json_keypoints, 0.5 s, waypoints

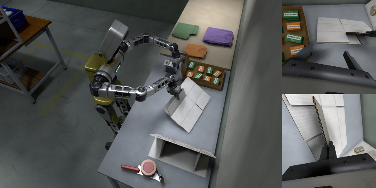R 572 62 152, 42 -14 -90, 86 -27 44, 3. L 545 326 220, 49 -32 -81, -49 -87 5, 101. Base. Camera 645 -933 1411, -23 59 -77, 95 32 -4
{"right": {"points": [521.7, 79.1, 259.6, 561.8, 65.5, 146.8, 581.4, 59.3, 156.8]}, "left": {"points": [486.3, 364.5, 317.1, 515.9, 273.5, 222.9, 575.1, 378.4, 217.3]}, "base": [0.0, 0.0, 0.000]}

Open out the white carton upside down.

{"right": {"points": [493.3, 84.0, 439.6, 477.9, 89.9, 320.3, 496.9, 83.1, 319.3]}, "left": {"points": [474.3, 327.0, 515.4, 462.5, 237.0, 414.3, 500.4, 354.6, 385.0]}}
